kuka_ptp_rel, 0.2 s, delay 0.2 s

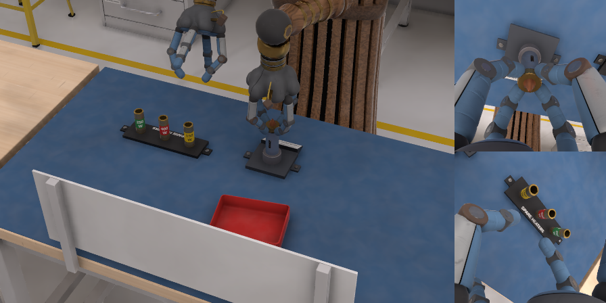R joints 95 46 -134 127 1 -69 146, 537 -247 169, 60 -1 -80, -1 -100 0, 47, tips 0 -33 179, 144 0 159, 0 33 179, -144 0 159. L joints -36 22 17 83 -6 -103 162, 642 -7 127, 0 0 -100, 80 -60 0, 28, tips 0 23 179, 24 0 178, 0 -25 178, -23 -1 178. Torso joints 678. Camera 2093 344 1307, -73 -24 -65, -29 96 -3

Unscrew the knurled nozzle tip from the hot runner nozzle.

R: GRIP(46.2)
L: PTP_REL {A1 -0.01, A2 -0.05, A3 0.06, A4 0.09, A5 0.02, A6 -0.02, A7 0.30}
L: GRIP(12.8)
